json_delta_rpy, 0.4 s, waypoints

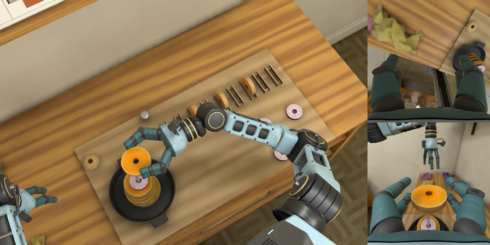R 478 -73 308, 36 93 -3, 93 -36 0, 66, tips 19 -41 131, 19 41 131, -19 43 131, -19 -42 131. L 596 204 293, 0 0 -100, 0 -100 0, 112, tips 19 66 131, 19 -66 131, -19 -66 131, -19 66 131. Base. Camera 145 127 1408, 25 -29 -92, -78 -62 -2

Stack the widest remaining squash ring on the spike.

{"right": {"position": {"x": 1.0, "y": 13.2, "z": -4.4}, "rotation": {"roll": 1.2, "pitch": -0.5, "yaw": 0.1}, "thumb": {"thumb_x": 0.0, "thumb_y": 0.4, "thumb_z": 0.0}, "index": {"index_x": 0.0, "index_y": 0.3, "index_z": 0.2}, "middle": {"middle_x": 0.0, "middle_y": -21.1, "middle_z": -1.9}, "ring": {"ring_x": 0.0, "ring_y": 20.0, "ring_z": -2.0}}, "left": {"position": {"x": -0.1, "y": -0.1, "z": 0.0}, "rotation": {"roll": 0.0, "pitch": -0.1, "yaw": 0.0}}}
